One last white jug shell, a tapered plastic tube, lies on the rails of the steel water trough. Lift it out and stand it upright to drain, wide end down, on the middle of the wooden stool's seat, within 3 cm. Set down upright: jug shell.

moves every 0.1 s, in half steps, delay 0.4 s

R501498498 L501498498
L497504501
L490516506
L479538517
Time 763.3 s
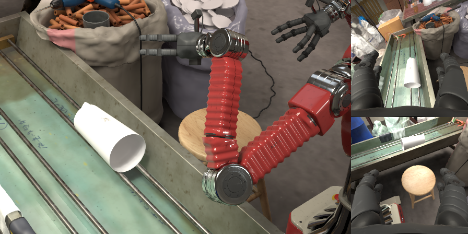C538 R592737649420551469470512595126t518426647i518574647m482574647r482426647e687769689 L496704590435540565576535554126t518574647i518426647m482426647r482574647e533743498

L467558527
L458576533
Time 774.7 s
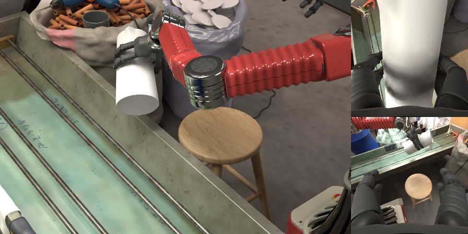C538 R592699649420551469470512595126t518426647i518574647m482574647r482426647e697724684 L474745632457578545590534525103t518561647i518442647m482439647r482563647e521691528

L568510515536516490500
L568512515537514491500
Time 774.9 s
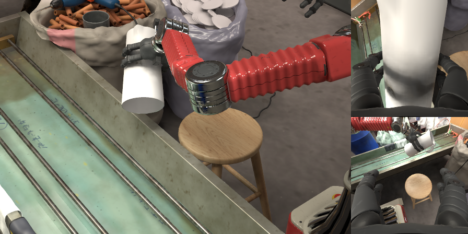C538 R592699649420551468470512595126t518426647i518574647m482574647r482426647e697724684 L480745635464574557593529521103t518561647i518442647m482440647r482563647e521691523

L570516511537512491500
L571518509535508492500
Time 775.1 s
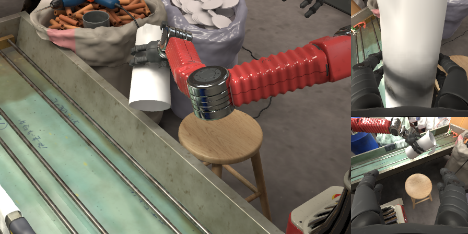C538 R592699649420551469470512595126t518426647i518574647m482574647r482426647e697724684 L487746637470567568595524518103t518561647i518442647m482439647r482563647e522692519

L565516507532506493500
L556514504527502495500
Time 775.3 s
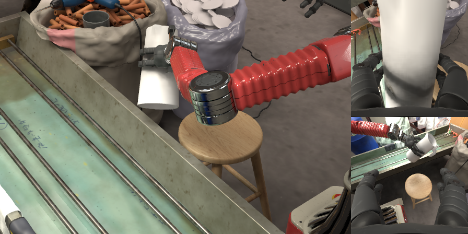C538 R592699649420551469470512595126t518426647i518574647m482574647r482426647e697724684 L494747639476559578597519515103t518561647i518442647m482439647r482563647e523693516

L546512502524500496500
L543512503523500498500
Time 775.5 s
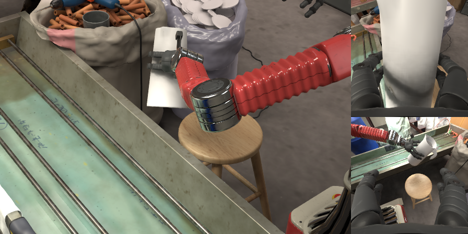C538 R592699649420551469470512595126t518426647i518574647m482574647r482426647e697724684 L501749641481549585598514514103t518561647i518442647m482439647r482563647e525696513

L546516502525500499500
L549520499526498497500m500520502r500481502
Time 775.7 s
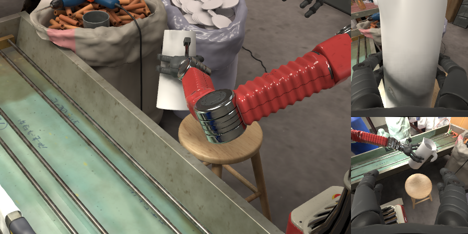C538 R592699649420551469470512595126t518426647i518574647m482574647r482426647e697724684 L508750642484539590599510513103t518561647i518442647m482439647r482563647e528702511

L553524496529496496500
L560528495534494498500
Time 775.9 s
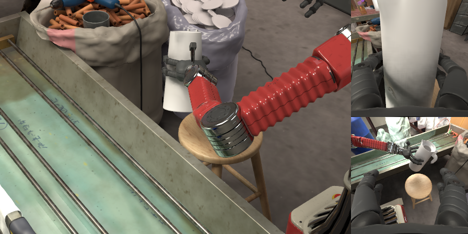C538 R592699649420551469470512595126t518426647i518574647m482574647r482426647e697724684 L512752642484533593599508514103t518561647i518442647m482439647r482563647e532710509

L567538494538492500500
L575548491539490503500
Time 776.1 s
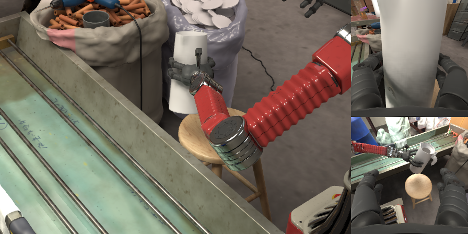C538 R592699649420551469470512595126t518426647i518574647m482574647r482426647e697724684 L515753642484527595599507515103t518561647i518442647m482439647r482563647e537719507

L574554488532490502500e609566512
L572566488519494502500e567536507
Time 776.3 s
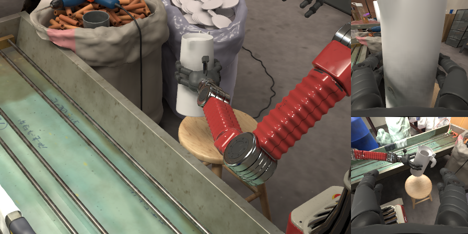C538 R592699649420551469470512595126t518426647i518574647m482574647r482426647e697724684 L522756642483515597599503517103t518561647i518442647m482440647r482563647e546730506

L554564488508498502500e525512503
L537560491e504504506
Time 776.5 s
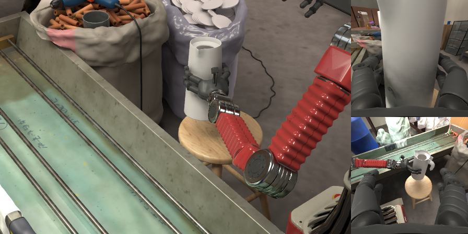C538 R592699649420551469470512595126t518426647i518574647m482574647r482426647e697724684 L529760641480502598598501520103t518561647i518442647m482440647r482563647e560742506

L520544494e492500507
L508530497e489498508
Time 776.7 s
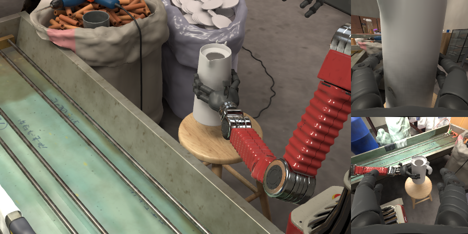C538 R592699649420551469470512595126t518426647i518574647m482574647r482426647e697724684 L537766640477491597597499523103t518561647i518442647m482440647r482563647e572749507

L503518499e490498506
Le494498504
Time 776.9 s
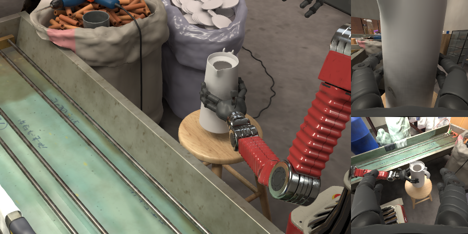C538 R592699649420551469470512595126t518426647i518574647m482574647r482426647e697724684 L541772639477490597597499523103t518561647i518442647m482440647r482563647e576751507

hold
hold
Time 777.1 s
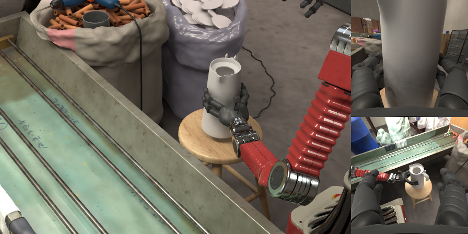C538 R592699649420551469470512595126t518426647i518574647m482574647r482426647e697724684 L543778639477489597597499523103t518561647i518442647m482440647r482563647e575751508

L501498498
L501502498e495500502
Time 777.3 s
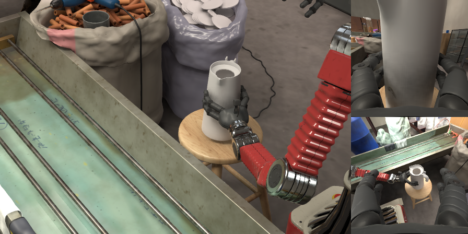C538 R592699649420551469470512595126t518426647i518574647m482574647r482426647e697724684 L543779639477490597597499523103t518561647i518442647m482440647r482563647e574751509

L500506500e491498505
L500506500e488498506
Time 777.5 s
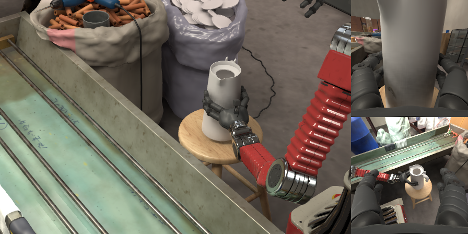C538 R592699649420551469470512595126t518426647i518574647m482574647r482426647e697724684 L543779639477490597597499523103t518561647i518442647m482440647r482563647e574751509

L501508498e488496506
L501510498e488498506
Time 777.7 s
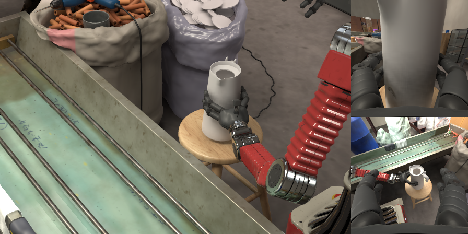C538 R592699649420551469470512595126t518426647i518574647m482574647r482426647e697724684 L543780638477490597597499523103t518561647i518442647m482440647r482563647e574751509

L500506500e490498506
L500508500e490498506
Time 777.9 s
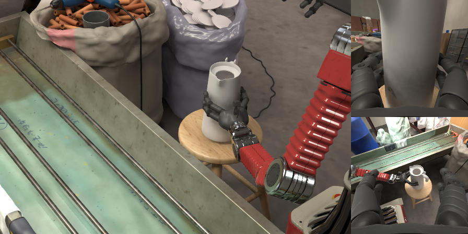C538 R592699649420551469470512595126t518426647i518574647m482574647r482426647e697724684 L543780639477489597597499523103t518561647i518442647m482440647r482563647e573751509

L501508498e490498506
L501496498
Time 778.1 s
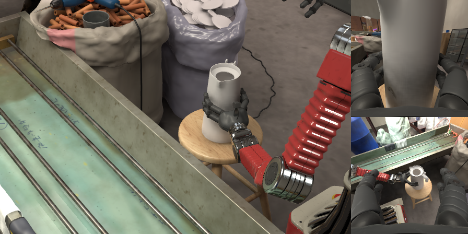C538 R592699649420551469470512595126t518426647i518574647m482574647r482426647e697724684 L543782638477490597597499523103t518561647i518442647m482440647r482563647e572750510

hold
hold
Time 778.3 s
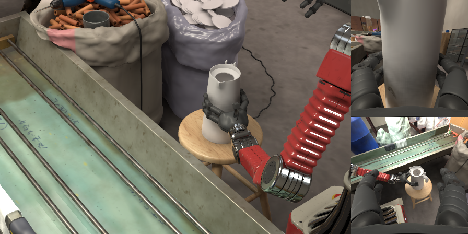C538 R592699649420551469470512595126t518426647i518574647m482574647r482426647e697724684 L543783639477489597597499523103t518561647i518442647m482440647r482563647e571750510

hold
hold
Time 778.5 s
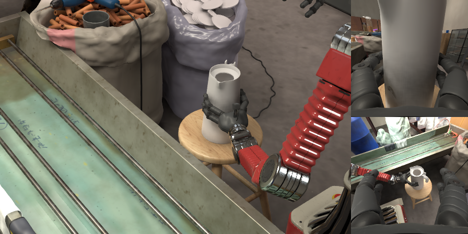C538 R592699649420551469470512595126t518426647i518574647m482574647r482426647e697724684 L543783639477489597597499523103t519561647i518442647m482440647r482563647e570750511

hold
Lt500490501i500516501m500517502r500484502
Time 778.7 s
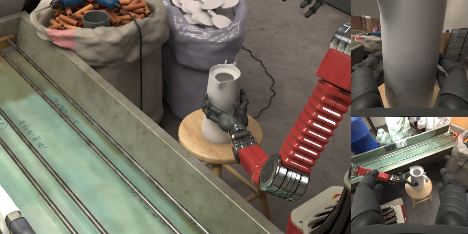C538 R592699649420551469470512595126t518426647i518574647m482574647r482426647e697724684 L543783639477490597597499523103t518561647i518442647m482440647r482563647e570749510

Lt500496501i500507501m500507501r500493501
Lt500501500i500499500m500499500r500501500
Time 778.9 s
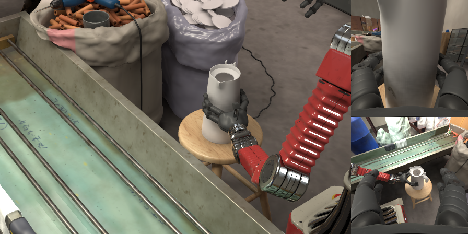C538 R592699649420551469470512595126t518426647i518574647m482574647r482426647e697724684 L543783639477490597597499523103t518561647i518442647m482440647r482563647e570749510

hold
hold
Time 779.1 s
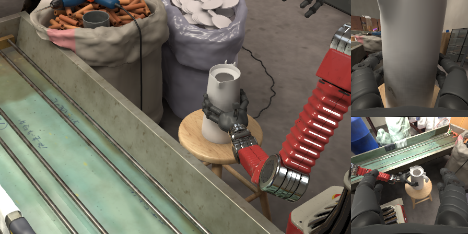C538 R592699649420551469470512595126t518426647i518574647m482574647r482426647e697724684 L543783639477490597597499523103t518561647i518442647m482440647r482563647e570749510

Lt500500501i500500501m500500501r500500501
Lt500502500i500499500m500499500r500501500
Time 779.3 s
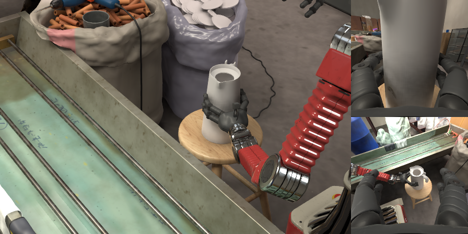C538 R592699649420551469470512595126t518426647i518574647m482574647r482426647e697724684 L543783639477490597597499523105t518562647i518442647m482439647r482564647e570749510

Lt500506499i500493500m500494500r500506500
Lt500509499i500488500m500490500r500507500
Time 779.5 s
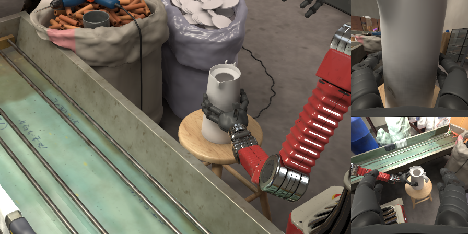C538 R592699649420551469470512595126t518426647i518574647m482574647r482426647e697724684 L543783639477490597597499523107t518563647i518440647m482437647r482565647e570749510

Lt500508500i500489500
Lt500504500m500496500r500502500
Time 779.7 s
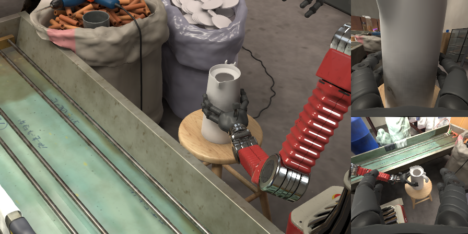C538 R592699649420551469470512595126t518426647i518574647m482574647r482426647e697724684 L543782639477490597597499523109t518564648i518439647m482436647r482566647e570749510

Li500499500
L501498498
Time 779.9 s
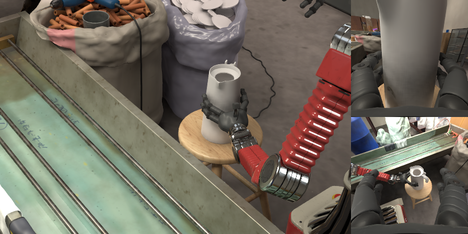C538 R592699649420551469470512595126t518426647i518574647m482574647r482426647e697724684 L543782639477490597597499523117t518568647i518435647m482433647r482570647e570749510

L504496486
L508496469
